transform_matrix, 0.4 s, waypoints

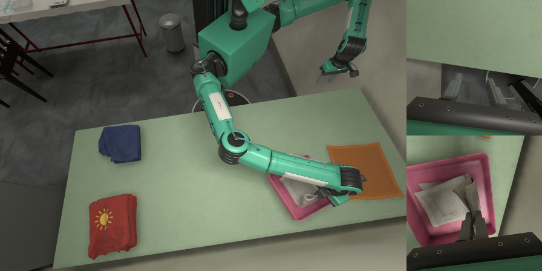R 775 -288 128, 12 -4 -99, 93 -33 13, 7. L 485 213 163, 0 0 -100, -62 -79 0, 49. Base. Camera 526 -647 947, -33 25 -91, 71 70 -6
right matrix: 0.335 0.934 0.121 0.775 0.942 -0.332 -0.045 -0.288 -0.002 0.129 -0.992 0.128; gripper: 0.007
left matrix: 0.787 -0.617 -0.001 0.485 -0.617 -0.787 0.000 0.213 -0.001 0.001 -1.000 0.163; gripper: 0.049
base: 0.000 0.000 0.000

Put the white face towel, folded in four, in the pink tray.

right matrix: 0.297 0.919 0.258 0.708 0.955 -0.285 -0.082 -0.266 -0.002 0.270 -0.963 0.103; gripper: 0.008
left matrix: 0.787 -0.617 -0.001 0.485 -0.617 -0.787 -0.001 0.213 0.000 0.001 -1.000 0.164
